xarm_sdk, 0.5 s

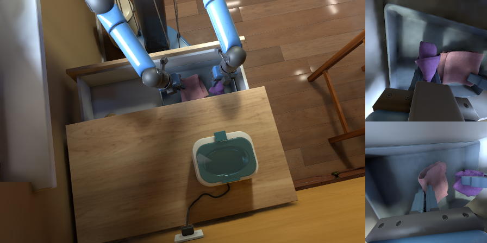R 437 65 62, -7 50 -87, 0 87 50, 8. L 452 226 63, 3 -20 -98, -1 -98 20, 19. Base. Camera 849 -7 1151, -23 4 -97, 20 98 0
right.set_servo_cartesian([436.8, 64.9, 62.1, 150.2, -3.5, -178.2])
right.set_gripper_position(72)
left.set_servo_cartesian([451.9, 226.3, 63.3, 168.3, -1.7, 0.0])
left.set_gripper_position(168)
base.move(0.0, 0.0, 0.0)

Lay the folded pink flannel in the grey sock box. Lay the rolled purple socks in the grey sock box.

right.set_servo_cartesian([436.6, 42.5, 39.8, 150.1, -3.5, -178.2])
right.set_gripper_position(162)
left.set_servo_cartesian([451.7, 225.5, 25.7, 167.8, -2.2, 0.1])
left.set_gripper_position(322)
base.move(0.0, -0.1, 0.0)
